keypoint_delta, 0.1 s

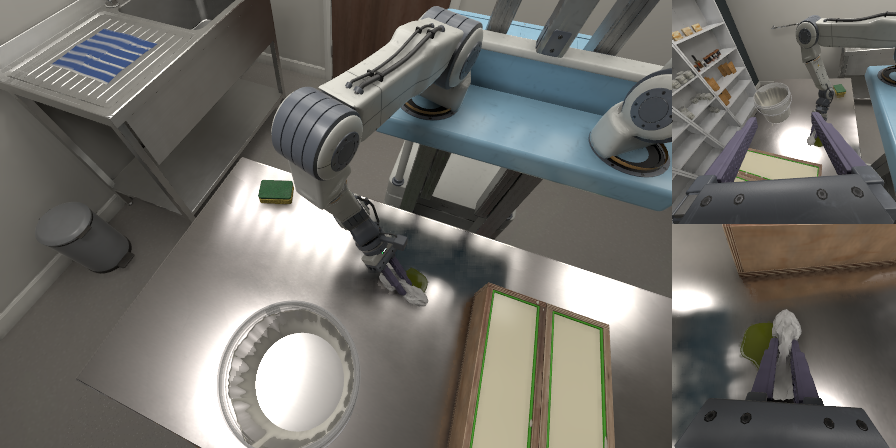R 167 728 250, 55 71 -44, -61 -1 -79, 16. L 398 266 148, -90 43 0, 5 12 99, 80. Camera 1649, 0 86 51, 100 0 0

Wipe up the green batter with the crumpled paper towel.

R513502500495500494505500506 L500500500
